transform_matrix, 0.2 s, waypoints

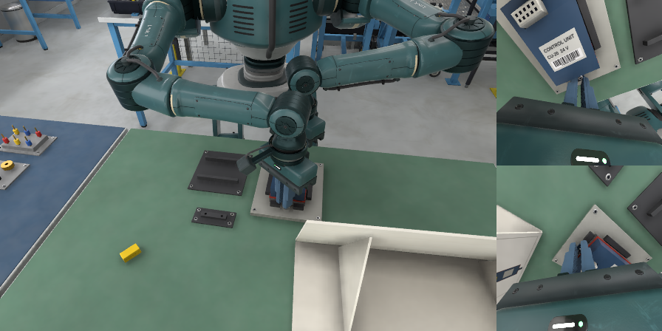R 478 -8 892, 1 0 -100, -81 -59 -1, 8. L 348 38 892, -1 0 -100, -81 -58 0, 8. Base. Camera 910 -93 1400, -73 2 -68, 6 100 -3
right matrix: 0.587 -0.809 0.013 0.478 -0.809 -0.588 -0.003 -0.008 0.010 -0.008 -1.000 0.892; gripper: 0.008
left matrix: 0.585 -0.811 -0.006 0.348 -0.811 -0.585 0.004 0.038 -0.006 0.002 -1.000 0.892; gripper: 0.008
base: 0.000 0.000 0.000

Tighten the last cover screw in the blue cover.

right matrix: 0.782 -0.623 0.004 0.480 -0.623 -0.782 0.001 -0.006 0.003 -0.003 -1.000 0.891; gripper: 0.023
left matrix: 0.780 -0.625 -0.006 0.347 -0.625 -0.780 0.002 0.036 -0.006 0.002 -1.000 0.891; gripper: 0.023
